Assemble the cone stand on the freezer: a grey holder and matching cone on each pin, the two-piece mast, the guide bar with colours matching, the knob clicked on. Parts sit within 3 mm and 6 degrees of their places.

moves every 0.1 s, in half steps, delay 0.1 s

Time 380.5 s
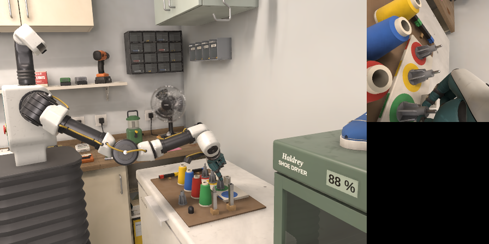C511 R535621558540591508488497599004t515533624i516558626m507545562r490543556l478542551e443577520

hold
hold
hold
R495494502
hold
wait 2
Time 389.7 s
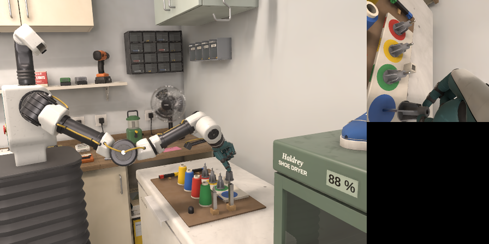C511 R542605541542591494514500599004t516534624i516559625m507545563r490543556l478542551e444576512

hold
hold
hold
R496510500501500498500
R496524500
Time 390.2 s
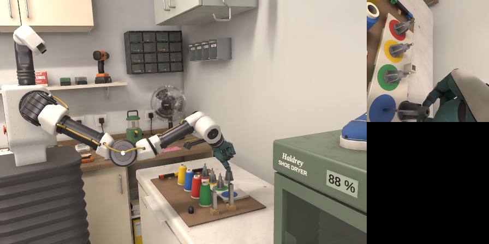C511 R542605540542591494514500599004t516534624i516559625m507545563r490543556l478542551e444576511

R496538500501500498500
R495542502
R495544502
R497540501
R496534500
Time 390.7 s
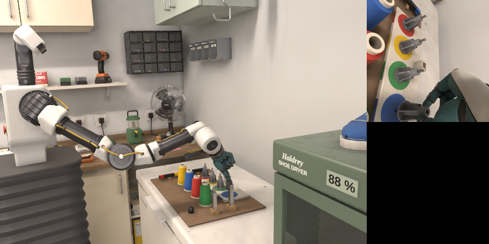C511 R542616540543590495514499599003t516534624i516559625m507545563r490543556l478542551e442579511

R496522500
R496510500
hold
hold
R497496501t501505499i501495499
Rt500502500i500498500
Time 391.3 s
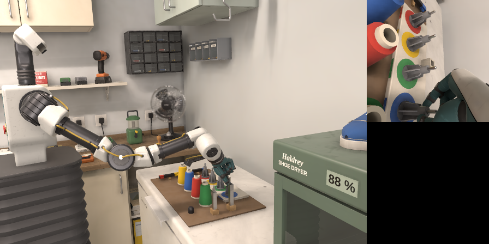C511 R542621540543590495514499599003t515534624i516560625m507545563r490543556l478542551e441580512

Rt500499500i500501500
Rt500497500i500503500
Rt500496500i500504500
hold
Rt500497500m500500502r500499502l500499501
R496486500t500495500i499505500m500500504r500498506l501498505
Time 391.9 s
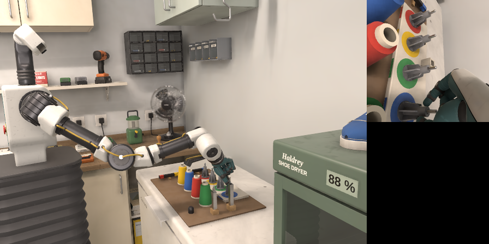C511 R542621540543590495514499599010t515530624i516564625m507545563r490543556l478542551e442580512

R496468500t500495500m500497506r500499504l500498504
R484456492499494497500t500491500i500509500m500499507r500497504l501498506
R458454480499484497500m500501504r500498504
R436462468498474499500t500492500i500508500m500501504l501500504
R427472463500468500500m500500503l500500502
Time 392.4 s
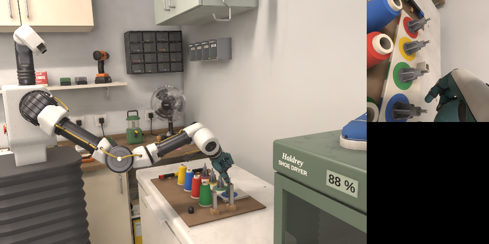C511 R539614539544590496509499600022t515521624i515573625m507543571r490540562l479539557e440582507

R425480463501468498500t500493500i500506500r500500502
R427484463501468498500r500501501l500500501
R435484469500472500500t500495500i500504500r500501501
R450488479500478500500r500501501
R468492487500486500500
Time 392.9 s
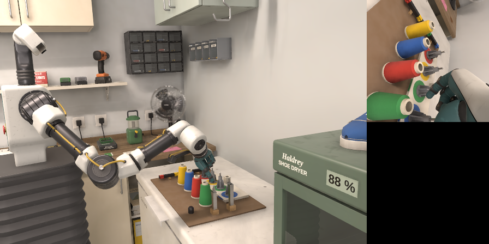C511 R521609530545589508483500598034t515513624i515580625m507543574r490540565l479539560e432583484

R486494496i500501500
hold
R497496501
hold
R497498501t500502500i500499500
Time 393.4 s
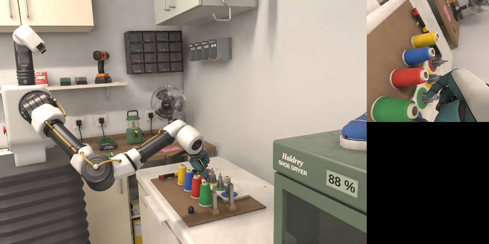C511 R517608528544589511476500597037t515511624i515582625m507543574r490540566l479539560e430582479

R497510501t500501500
R497524501
R497530501t500506500i500494500r500500499l500500499
R497530501t500504500i500496500r500499500l501500500
R496528500t500506500i500494500r500500499l500500499
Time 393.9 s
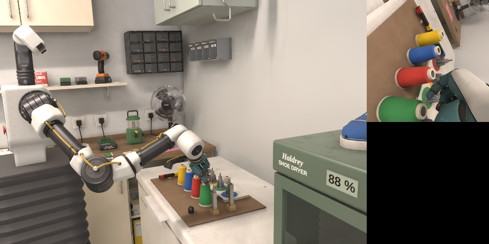C511 R517614528544589511477500597032t515514624i515579625m507543574r490540566l478539559e429583480

R496522500i500496500r500500501l501500500
R497512501t500504500i500495500
Rt500504500i500495500l500500501
R497498501t500504500i500495500
Rt500504500i500495500
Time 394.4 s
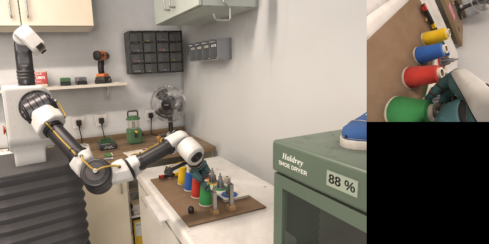C511 R517618528544589511477500597023t515520624i515572626m507543574r490540566l479539560e428585481

Ri500496499
Rt501511498i501489497m500500498r500500498l500500498
Rt502519495i503481494m500500497r500500497l501500497
Rt502522494i503480494m500500497
Rt502522494i503479494m500500497r500500497l501501497
R499486502m500500497r500500497
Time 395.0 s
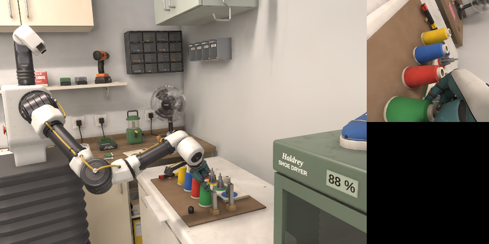C511 R517618528544589511477500597019t515522624i516569625m507544571r490540564l479539557e428585481

R498468504m500500497l500500498
R505444513m500500497r500500497l500500498
R513428528
R524424547m500500497r500501497l500501498
R535436563
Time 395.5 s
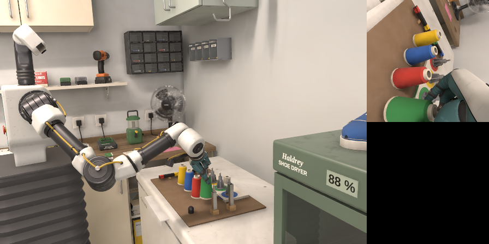C511 R518609531544589511477500597019t515522624i515569625m507544567r490540560l479540554e431583483

R541448572m500500497r500501498l500501498
R543452578
R542452575m500501498r499501498l500501498
R539454571
R532470559500500500500
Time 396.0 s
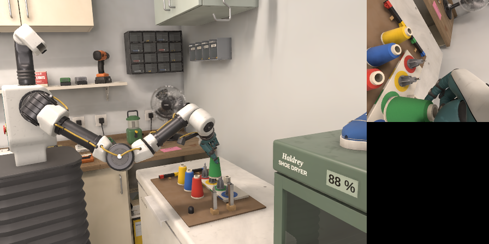C511 R530596549544589511476500597019t515522624i515569625m507544563r490541557l478541552e443577508

R520494538m500501500r500502499
R507510519
hold
R497498501
hold
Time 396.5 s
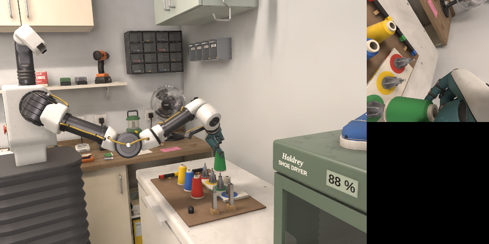C511 R535595558543589511476500597020t515522624i515569625m507545563r490543556l478542551e447570519

hold
R496512503
R496528503499500497500
R495542502
R495544502501500498500
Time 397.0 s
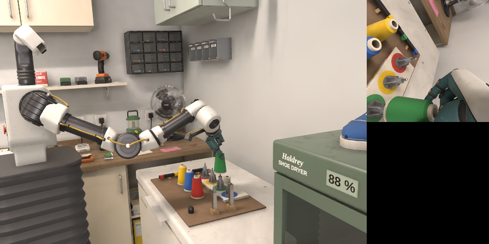C511 R535598558544589511476500597020t515522624i515569625m507545563r490543556l478542551e446571519

R496548500
R496548500
R496542500
R495536502
R497524501
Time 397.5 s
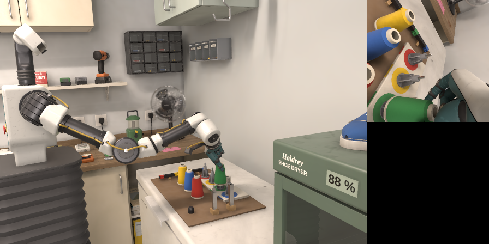C511 R535611558545589511476500597020t515522624i515569625m507545563r490543556l478542551e444576519

R497512501
R497502501
hold
R496496500
hold
hold
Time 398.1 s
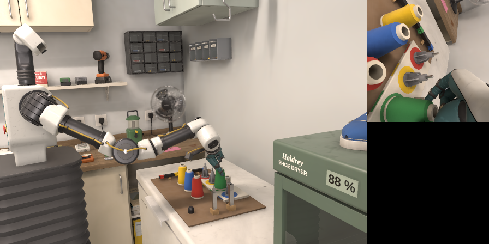C511 R535615558545589511476500597020t515522624i515569625m507545563r490543556l478542551e444576519

Rt501511498i501489498
R497498501t499500500i500499500
Rt500498500i500502500
Rt500496500i500504500
Rt501495500i501506500m500499503r500499502l500499501
Ri500506500m500499506r500496504l501497503
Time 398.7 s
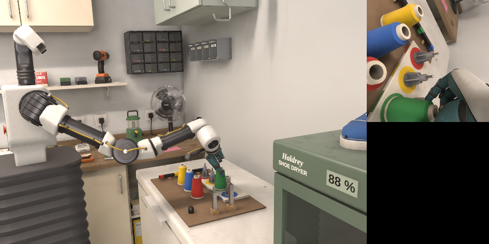C511 R535615558545589511476500597024t514520624i515572625m507545563r490543556l478542551e444576519

Rt500498500i500503500r500499505l501498505
R496482500t500496500i500505500m499500506r500499503
R494460499i500504500m499500506r500500506l500500502
R478452490t500496500i500505500m500499505l500500503
R450464479r500500504
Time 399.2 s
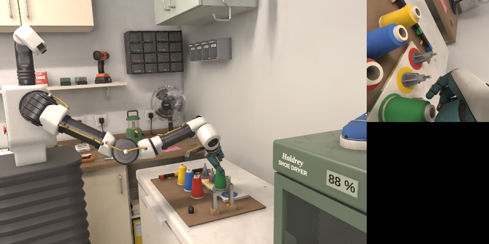C511 R535612558545589511476500597033t515514624i515580625m506544571r490541561l479539556e444576519

R425482467499500502500r500500502l500500503
R410492460t500499500
R404500460498500504500
R420504469l501500501
R445502481
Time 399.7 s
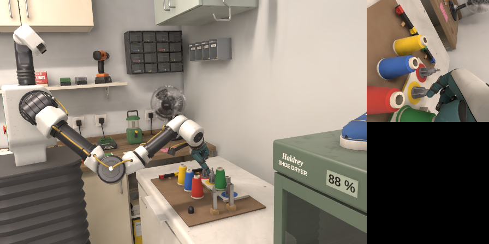C511 R517608550544589510477501597036t515512624i515582625m507543574r490540566l478539559e433589500

R473500492
R489498499
hold
hold
R498496499
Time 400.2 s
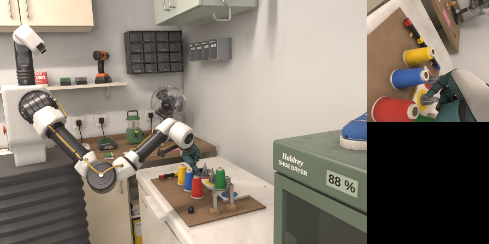C511 R510608547543590510477500597036t515511624i515582625m507543574r490540566l479539560e428591492

hold
R498500499t500502500i500498500
R497512501t500501500i500499500
R497524501
R497530501t500507500i500493500r500500499l500500499
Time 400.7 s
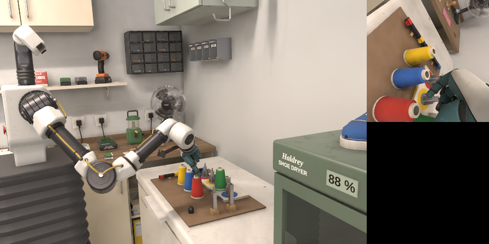C511 R510610547543590510477500597035t515512624i515581625m507543574r490540566l479539560e428591492

R497530501502500501500t500503500i500496500r500500501l500499500
R496528500t500507499i500493499r500500499l500500499
R496520500t500504500i500495500r500500501l500500501
R497510501
Rt500503500i500497500
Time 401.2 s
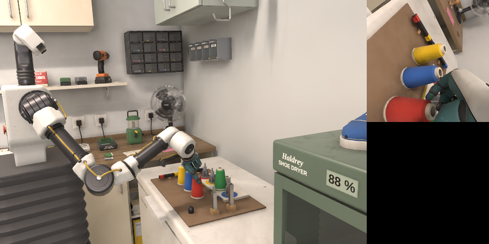C511 R509618547542590511476499597025t515519624i515574625m507543574r490540566l479539559e426593493

R497498501t500504500i500496500
Ri500495500
Ri500496500r500500499l500500499
Rt501511498i501489498m500500498r500500497l500500498
Rt502520495i503482495m500500497l501500497
Rt502521494i503481494m500500497r500500497
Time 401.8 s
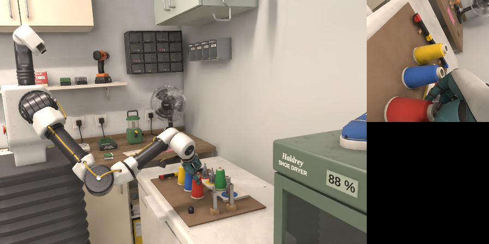C511 R510618547543590511476499597020t515522624i515570625m507543573r490540565l478539559e426594493

Rt502523494i503479494m500500497r500500497l501501497
Rm500500497r500500497
Rm500500497r500500497l500500498
R499498502m500500497r500500497l500500498
hold
Rm500500497r500501497l500501498
hold
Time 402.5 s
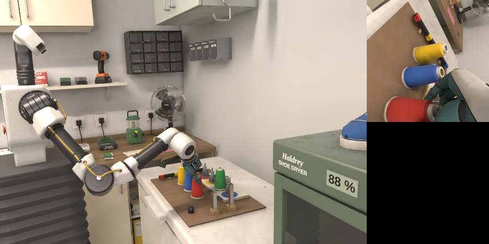C511 R510618547543590511476499597019t515523624i516570625m507543566r490540559l479540553e426594493

R497498501
Rm500501498r499501499l500501498
R497484501
R497462501
R500430504t503522494m500501499r500501499
R500404509
R503402528
